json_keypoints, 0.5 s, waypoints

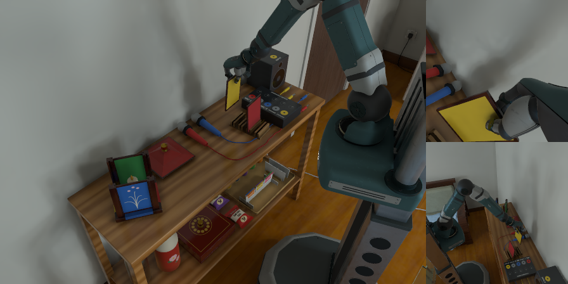R 542 -284 248, 0 -26 -97, 97 -23 6, 0, tips 15 39 124, 24 54 126, 6 54 126. Camera 180 909 1052, 26 -69 -68, -94 -35 -1
{"arm": {"points": [542.3, -253.7, 363.7, 532.0, -282.0, 247.2, 551.5, -286.7, 248.3], "thumb": [15.2, 38.6, 124.0], "index": [23.8, 53.5, 125.5], "middle": [6.5, 53.5, 125.6]}}

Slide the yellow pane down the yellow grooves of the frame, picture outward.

{"arm": {"points": [613.0, -81.4, 392.7, 611.8, -109.9, 275.7, 631.7, -108.0, 276.8], "thumb": [17.0, 54.2, 118.4], "index": [21.8, 45.3, 122.3], "middle": [5.4, 46.3, 122.2]}}
